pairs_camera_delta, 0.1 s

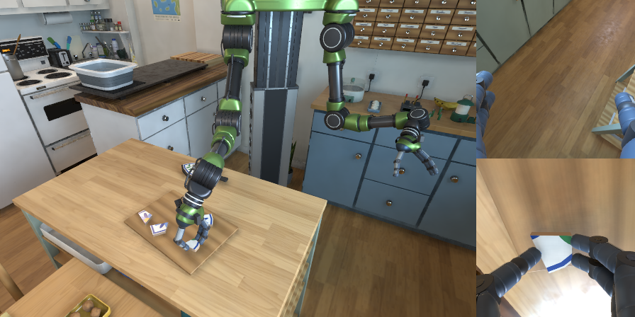R -145 269 852, 0 89 45, 72 -31 62, 31, tips 0 -24 145, 12 24 147, -12 24 146. L 695 54 1049, 5 96 -29, -100 5 1, 126, tips 0 75 145, 12 -74 147, -12 -74 147. Base. Camera 1591, 0 -85 -53

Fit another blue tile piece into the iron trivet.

R: position x=+16 y=-32 z=+16 rotation rx=-12.9 ry=+28.8 rz=+13.5 grip=-15 thumb thumb_x=+0 thumb_y=+12 thumb_z=-3 index index_x=+0 index_y=-10 index_z=-3 middle middle_x=+0 middle_y=-9 middle_z=-2 | L: position x=+0 y=+0 z=+1 | base forward=+0 left=+0 turn_left=+0.0
